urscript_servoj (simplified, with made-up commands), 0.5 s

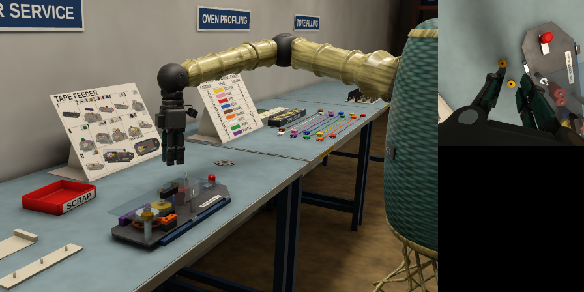R joints 104 57 71 107 96 81 23, 721 -315 109, 0 0 -100, -42 91 0, 32. Torso joints 618. Base. Camera 550 985 488, 3 -97 -25, -100 -3 2
servoj([1.8218, 0.9996, 1.2372, 1.8590, 1.6679, 1.4155, 0.3972])
rq_move(182)
set_torso([0.618])
set_base([0.000, 0.000, 0.0000])

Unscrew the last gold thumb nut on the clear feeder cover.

servoj([1.8352, 0.8189, 1.2426, 1.8680, 1.7040, 1.3938, 1.1862])
set_torso([0.617])
set_base([0.000, 0.000, -0.0006])
